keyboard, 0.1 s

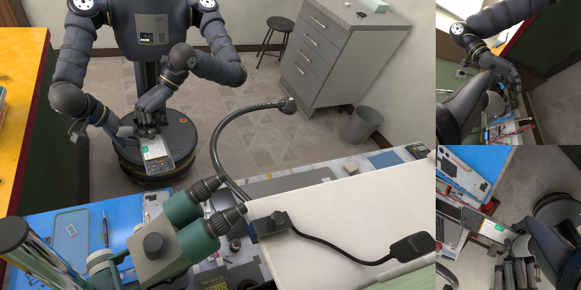R -117 536 487, 96 15 25, -15 99 0, 0, tips 17 51 120, 22 66 128, 7 67 129, -11 70 119, -31 65 111. L -118 533 514, 13 95 -30, 88 3 47, 16, tips 15 -33 125, 22 -84 127, 6 -44 74, -10 -40 66, -21 -39 60. Camera 1427, 11 74 66, 99 -14 0

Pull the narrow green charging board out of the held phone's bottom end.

R> x1 thumb 1 0 1 L> r1 x14 thumb 2 19 5 index 0 -8 0
